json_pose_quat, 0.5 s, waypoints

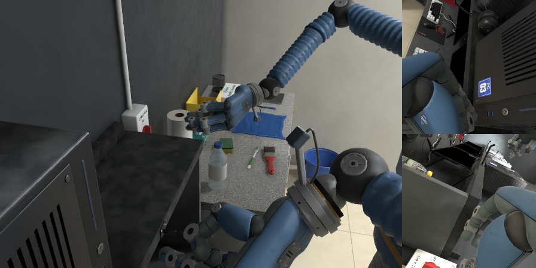R 814 -158 374, 97 19 -15, -18 98 5, 40, tips 26 42 198, 42 108 200, 11 108 199, -18 65 106. L 651 551 502, 92 -20 -35, 0 -87 50, 0, tips 37 -70 129, 32 -77 198, 10 -70 120, -18 -64 106. Camera 499 954 970, 22 -84 -49, -97 -25 0
{"right": {"position": [0.814, -0.158, 0.374], "rotation": [0.649, -0.053, 0.755, 0.081], "gripper": 0.040, "thumb": [0.026, 0.042, 0.198], "index": [0.042, 0.108, 0.200], "middle": [0.011, 0.108, 0.199], "ring": [-0.018, 0.065, 0.106]}, "left": {"position": [0.651, 0.551, 0.502], "rotation": [0.215, 0.808, 0.143, 0.529], "gripper": 0.000, "thumb": [0.037, -0.070, 0.129], "index": [0.032, -0.077, 0.198], "middle": [0.010, -0.070, 0.120], "ring": [-0.018, -0.064, 0.106]}}

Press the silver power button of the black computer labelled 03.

{"right": {"position": [0.815, -0.158, 0.374], "thumb": [0.027, 0.042, 0.198], "ring": [-0.019, 0.065, 0.107]}, "left": {"position": [0.732, 0.569, 0.514], "rotation": [0.219, 0.808, 0.142, 0.528], "thumb": [0.037, -0.071, 0.128], "index": [0.031, -0.077, 0.198]}}
